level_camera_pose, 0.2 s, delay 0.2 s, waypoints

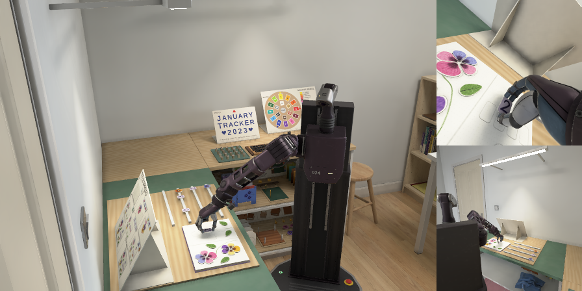R -71 966 1404, -1 100 -5, -98 -2 -19, 31, tips 13 17 105, 20 61 105, 5 61 105, -9 34 53, -18 33 48. Base. Camera 1819, -1 39 92, 100 3 0
R482742601499600495402498481031t500500500i500500500m500500500r500500500l500500500 B500500500

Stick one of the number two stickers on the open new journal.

R486744598500600494403498474017t500501500i500499500m500499500l501500502
